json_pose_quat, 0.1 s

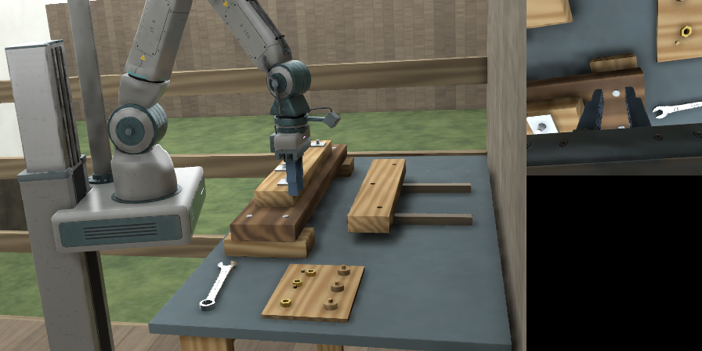R 408 -166 142, -1 1 -100, -28 -96 -1, 27. Base. Camera 402 -1550 553, -4 96 -27, 100 2 -8
{"arm": {"position": [0.408, -0.166, 0.142], "rotation": [0.005, -0.990, 0.143, 0.004], "gripper": 0.027}, "base": [0.000, 0.000, 0.000]}

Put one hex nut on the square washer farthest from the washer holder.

{"arm": {"position": [0.413, -0.221, 0.118], "rotation": [0.001, -0.988, 0.156, 0.002]}}
